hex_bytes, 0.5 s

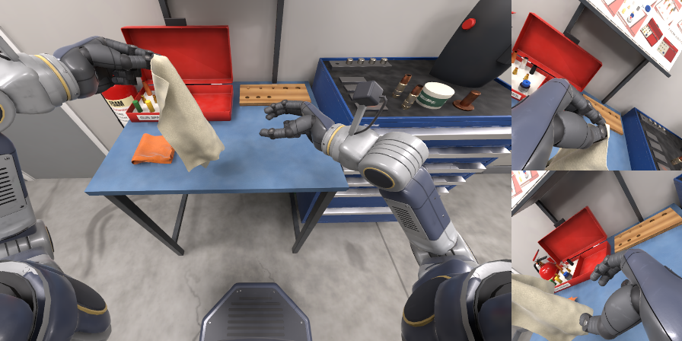R 28 260 336, -93 30 20, 21 0 98, 49, tips 15 15 124, 24 79 126, 7 79 125, -10 40 66, -21 39 60. L -183 149 371, 88 26 41, 42 0 -91, 0, tips 16 -39 125, 18 -53 126, 7 -45 63, -10 -43 56, -22 -42 51. Base. Head 0 52. Camera 1340, 0 79 61, 100 0 0

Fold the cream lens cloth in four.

8008008008008008007C4800800800800800800800800800800800800800800800800800800800800800FFF800800800800800800800800800800800800800800800800800800800800
